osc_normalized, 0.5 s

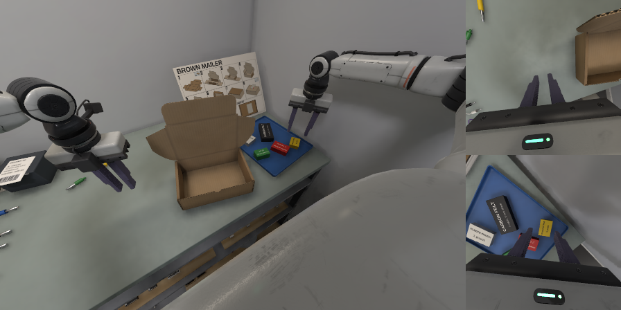R 447 -543 87, 4 -5 -100, -81 -59 0, 58. L 499 97 123, 0 0 -100, -27 -96 0, 24. Base. Head -31 48. Camera 137 -41 515, 57 -34 -74, -52 -86 0

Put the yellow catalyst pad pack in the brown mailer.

[-0.019, -0.017, -0.098, -0.013, 0.004, -0.018, 0.10, 0.000, 0.000, 0.000, 0.000, 0.000, 0.000, 0.63, 0.000, 0.000, 0.000, 0.000, 0.000]
